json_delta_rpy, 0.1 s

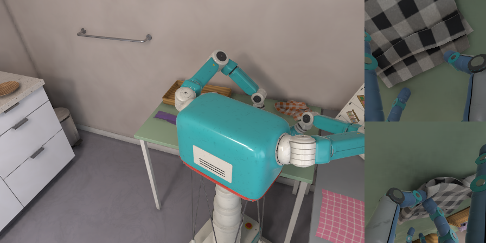R 377 -98 32, -18 45 -87, -45 75 48, 0, tips 0 -7 120, 85 0 117, 0 4 118, -75 0 122. L 403 55 32, -7 -15 -99, -91 41 0, 66, tips 0 40 123, 90 0 114, 0 -39 123, -95 0 110. Base. Camera -735 -468 1095, 55 55 -62, 65 -75 -9

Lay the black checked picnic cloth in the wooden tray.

{"left": {"position": {"x": -1.5, "y": -2.9, "z": 3.2}, "rotation": {"roll": 0.0, "pitch": 0.0, "yaw": -0.6}}}
